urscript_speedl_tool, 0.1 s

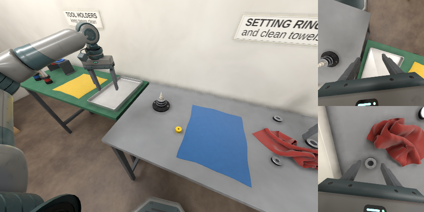R 766 490 279, 0 100 0, -83 0 56, 77. L -284 349 521, 0 100 0, -100 0 -5, 85. Base. Camera 1348, 0 68 73, 100 0 0

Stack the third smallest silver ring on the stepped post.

speedl(in_tool([0.001, 0.004, 0.017, 0.00, 0.00, 0.00]), a=5) # right
rq_move(101) # right
speedl(in_tool([0.000, 0.000, 0.000, 0.00, 0.00, 0.00]), a=5) # left
rq_move(86) # left
set_base([0.000, 0.000, 0.00])
